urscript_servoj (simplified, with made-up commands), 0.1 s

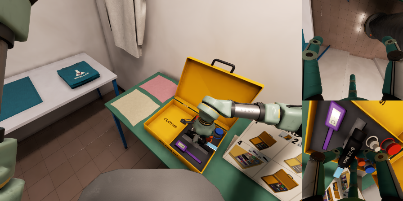R joints 73 48 -95 118 -147 104 -96, 419 -249 120, 5 -12 -99, 72 -68 12, 28, tips 0 -33 147, 16 9 143, -12 10 144. L joints 128 -8 72 91 -4 140 121, 327 453 598, 0 0 -100, 0 -100 0, 142, tips 0 82 147, 71 -41 147, -71 -41 147. Torso joints 491. Base. Head 0 46. Camera 107 0 708, 69 0 -72, 0 -100 0
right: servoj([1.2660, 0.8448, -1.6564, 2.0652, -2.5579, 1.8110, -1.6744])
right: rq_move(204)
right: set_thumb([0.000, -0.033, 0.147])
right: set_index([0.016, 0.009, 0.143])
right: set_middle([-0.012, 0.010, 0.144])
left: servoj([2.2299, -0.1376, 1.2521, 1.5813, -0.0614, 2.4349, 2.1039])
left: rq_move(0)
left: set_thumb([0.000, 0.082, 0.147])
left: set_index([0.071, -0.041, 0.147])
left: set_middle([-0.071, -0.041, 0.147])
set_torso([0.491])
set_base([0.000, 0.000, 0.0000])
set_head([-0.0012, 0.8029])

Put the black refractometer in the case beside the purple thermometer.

right: servoj([1.2094, 0.7751, -1.6640, 1.9597, -2.5858, 1.7583, -1.6535])
right: rq_move(232)
right: set_thumb([0.000, -0.012, 0.139])
right: set_index([0.019, 0.000, 0.142])
right: set_middle([-0.011, -0.006, 0.139])
left: servoj([2.2316, -0.1382, 1.2518, 1.5836, -0.0627, 2.4338, 2.1028])
set_base([0.000, 0.000, 0.0001])
set_head([0.0005, 0.8016])
